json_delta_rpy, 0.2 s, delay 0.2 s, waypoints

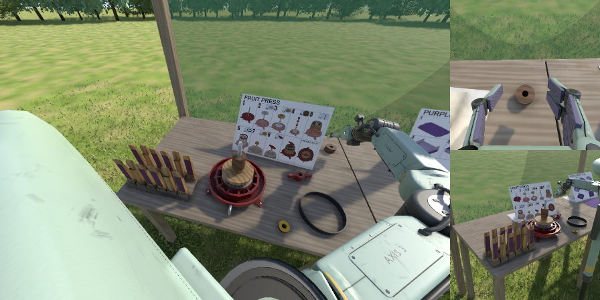R 1045 -35 865, 64 28 -71, 40 -92 -1, 82. Base. Camera 220 51 1351, 56 45 -69, 62 -78 0

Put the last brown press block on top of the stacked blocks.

{"arm": {"position": {"x": 13.0, "y": 5.7, "z": -30.2}, "rotation": {"roll": -0.2, "pitch": -0.8, "yaw": 0.3}}, "base": {"forward": 0.0, "left": 0.1, "turn_left": 0.0}}
